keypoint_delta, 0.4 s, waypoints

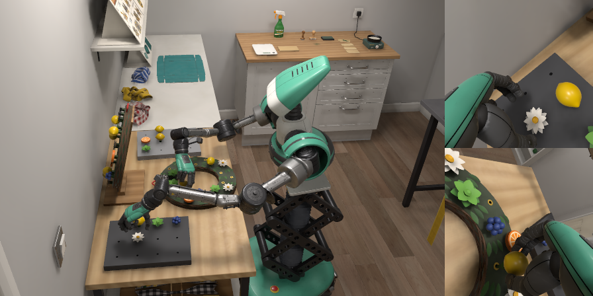R -140 1188 1486, -23 96 -16, 54 -1 -84, 32, tips 14 22 124, 24 68 125, 6 69 125, -10 43 56, -22 42 51. L -300 1176 1204, 0 100 -1, 100 0 6, 62, tips 15 -8 125, 24 -85 125, 6 -85 125, -10 -40 66, -21 -39 60. Base. Camera 1271, 1 56 83, 100 -2 0

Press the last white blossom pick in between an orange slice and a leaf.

R500504499507500488491500513t501511498i499494499m500494498r500500500l500500500 L500500500496500500505500500t500500500i500500500m500500500r500500500l500500500
